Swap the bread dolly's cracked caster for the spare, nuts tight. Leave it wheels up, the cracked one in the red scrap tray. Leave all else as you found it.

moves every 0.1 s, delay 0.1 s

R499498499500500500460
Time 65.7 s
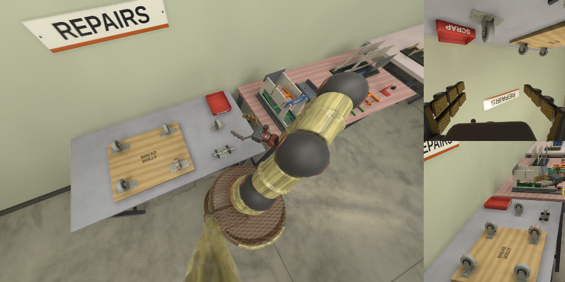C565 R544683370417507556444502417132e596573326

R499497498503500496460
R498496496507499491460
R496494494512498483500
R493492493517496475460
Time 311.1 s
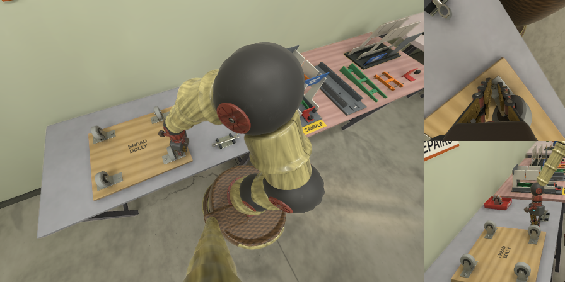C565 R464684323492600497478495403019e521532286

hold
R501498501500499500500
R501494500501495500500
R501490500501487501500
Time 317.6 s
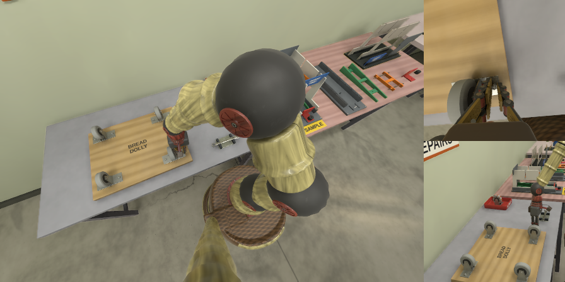C565 R464685324493600498599507515012e522533286

R501498499494561499500
R501498499494561499500
R502498499495561499500
R502498499495561499500
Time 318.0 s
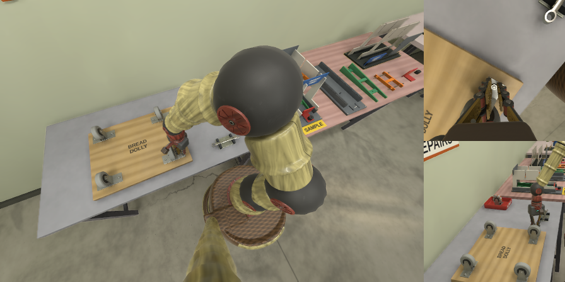C565 R464685324493600497575503434012e521533286

R502498500494560499500
R502498500494553499500
R502498500496543499510
R502498499498525499508
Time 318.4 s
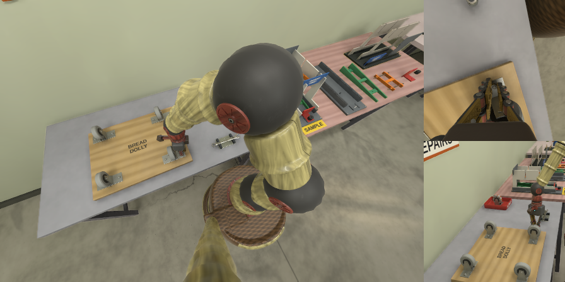C565 R464685324492600497501497400012e521532287

R502498499498510500500
hold
hold
R502499500500499500500
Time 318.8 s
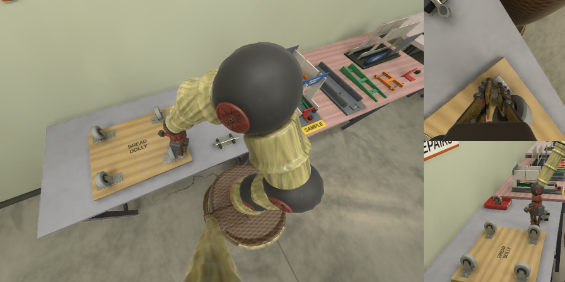C565 R464685324492600497478495403014e521532287

R502498501500498500500
R502494500501495500500
R502491500501487500500
R501490500503468501500
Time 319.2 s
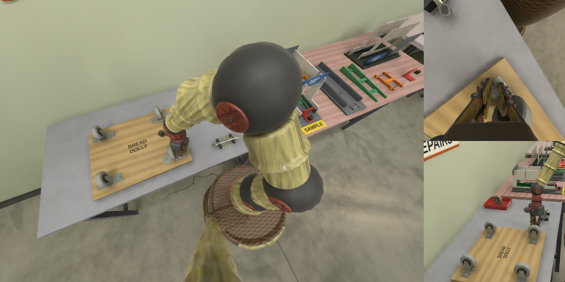C565 R464684323493600497481495402020e521532287

R501490502505450502500
R501491501506441503500
R503498499505439502500
R501499500505439501500
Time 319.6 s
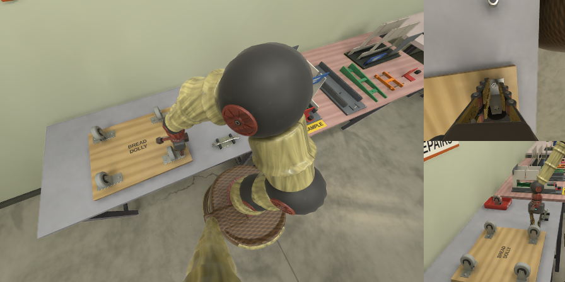C565 R464682324492600497541501409020e522531285

R501498501505439501500
R501499500505439502500
R502499499505439502500
R501498499505439502500
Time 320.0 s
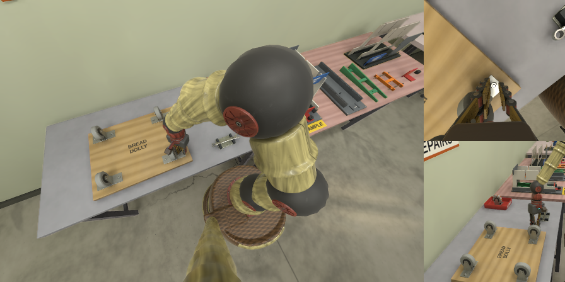C565 R465682324492600497596507473020e523532285

R500498499505439502500
R501499499506439502500
R502499500506439502500
R502498500505439501500
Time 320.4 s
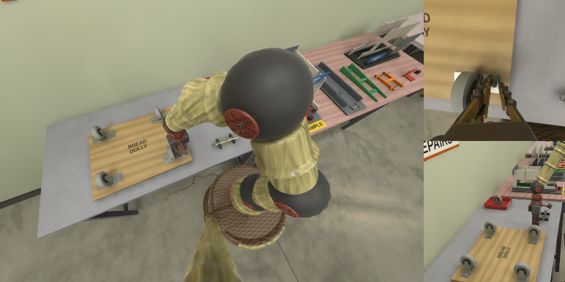C565 R464682324492600497582508557020e523533285

R502498500505439501500
R501499499505439501500
R500498498505440502500
R500498498505439502500
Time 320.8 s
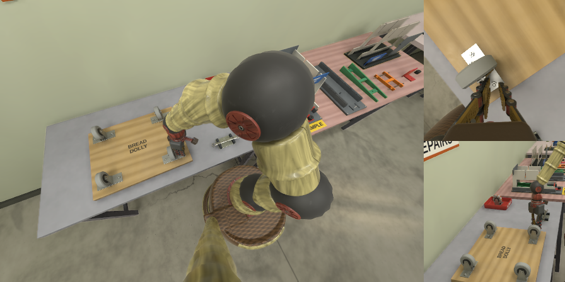C565 R465682324493600497508504600020e524533284

R500498499505439502500
R501498500506439502500
R501498500506439502500
R501499499505439502500
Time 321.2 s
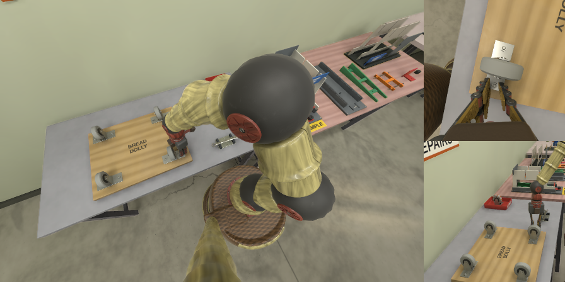C565 R464682324492600497428497570020e524534284

R501499499505441501500
R501498499505447501500
R501498499504456502500
R501498499502473501500
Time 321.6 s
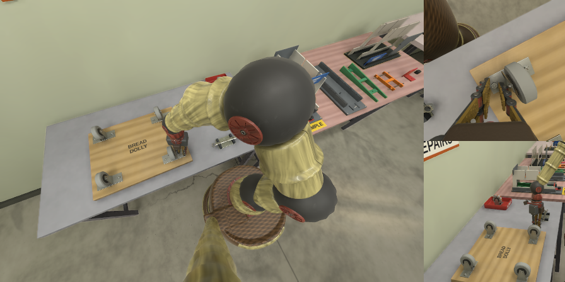C565 R464682324493600497400493494020e524534283

hold
hold
hold
R502503500500506500500
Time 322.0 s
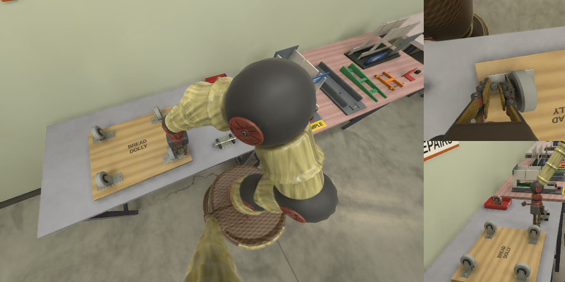C565 R464682324493600497405492470020e525534283

R502507500499510500480
R502506500499508500500
hold
hold
